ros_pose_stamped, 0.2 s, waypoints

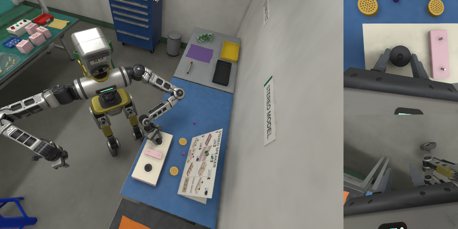R 329 -360 953, 0 0 -100, -100 1 0, 40. L 412 198 864, 46 26 -85, 49 -87 0, 49. Base. Camera 814 -7 1932, -44 31 -84, 47 88 8
right_pose: {position: {x: 0.3295, y: -0.3599, z: 0.9533}, orientation: {x: 0.703, y: -0.711, z: 0.000, w: 0.001}}
right_gripper: {position: 0.0401}
left_pose: {position: {x: 0.4118, y: 0.1980, z: 0.8635}, orientation: {x: -0.930, y: -0.241, z: -0.268, w: 0.070}}
left_gripper: {position: 0.0488}
base: {forward: 0.0000, left: 0.0000, turn_left: 0.000}

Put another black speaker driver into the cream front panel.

right_pose: {position: {x: 0.3296, y: -0.3599, z: 0.9532}, orientation: {x: 0.703, y: -0.711, z: 0.000, w: 0.002}}
left_pose: {position: {x: 0.4118, y: 0.1980, z: 0.8625}, orientation: {x: -0.930, y: -0.241, z: -0.268, w: 0.070}}
left_gripper: {position: 0.0658}
